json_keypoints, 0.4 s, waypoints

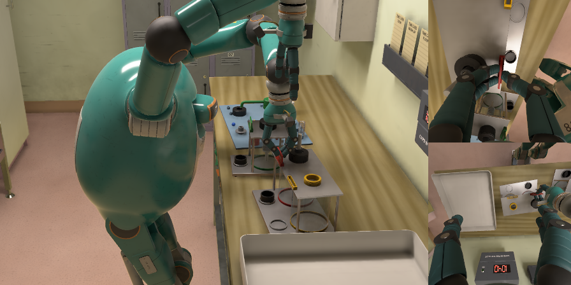R 342 -351 450, 0 0 -100, 0 100 0, 126, tips 0 -75 146, 12 74 147, -12 74 147. L 367 -151 176, 6 -1 -100, -99 -15 -6, 0, tips 0 10 145, 12 -7 147, -12 -8 147. Base. Camera 128 -1537 868, 3 90 -43, 100 -4 0
{"right": {"points": [341.8, -351.4, 569.6, 341.9, -424.5, 449.6, 341.8, -278.4, 449.5], "thumb": [0.0, -74.9, 145.6], "index": [11.5, 73.6, 146.7], "middle": [-11.5, 73.6, 146.7]}, "left": {"points": [359.8, -149.4, 295.4, 356.9, -152.3, 175.1, 376.7, -149.3, 176.2], "thumb": [0.0, 9.9, 145.1], "index": [11.5, -6.8, 147.1], "middle": [-11.5, -7.9, 146.5]}, "base": [0.0, 0.0, 0.000]}

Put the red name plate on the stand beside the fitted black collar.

{"right": {"points": [341.7, -351.5, 569.7, 341.7, -424.6, 449.8, 341.6, -278.5, 449.7]}, "left": {"points": [359.8, -149.7, 295.6, 352.3, -153.3, 175.0, 381.1, -148.9, 176.6], "thumb": [0.0, 15.2, 145.3], "index": [11.5, -11.9, 147.4], "middle": [-11.5, -13.8, 146.6]}}
